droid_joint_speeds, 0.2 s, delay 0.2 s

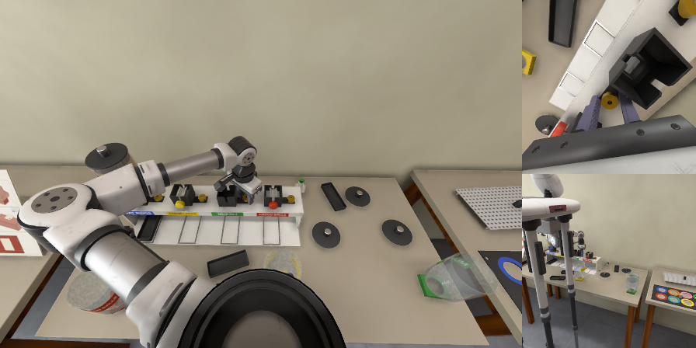R joints -68 93 100 121 93 79 167, 650 57 151, 1 0 -100, 65 76 1, 34. Torso joints 667. Base. Head 1 49. Camera 248 1 736, 66 1 -75, 1 -100 0

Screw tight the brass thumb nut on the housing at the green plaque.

[0.00, 0.00, 0.00, 0.00, 0.01, 0.01, -0.50, 0.69, 0.000, 0.000, 0.000, 0.00, 0.00, 0.00]
